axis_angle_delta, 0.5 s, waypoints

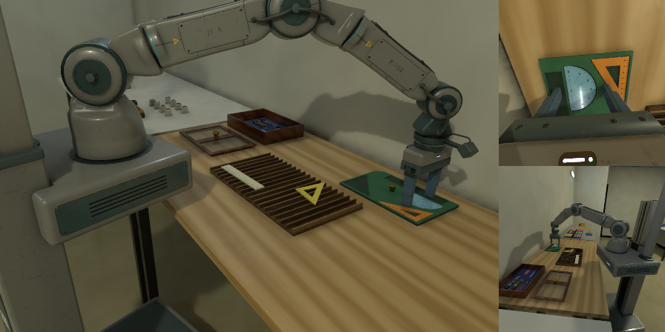R 542 -475 20, 0 0 -100, -97 25 0, 73. Base. Camera -284 -718 437, 67 63 -41, 69 -73 0

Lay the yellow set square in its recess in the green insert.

position: -2.5 3.3 4.2; rotation: 0.00 0.00 -1.00 9.5
base: 0.0 0.0 0.0
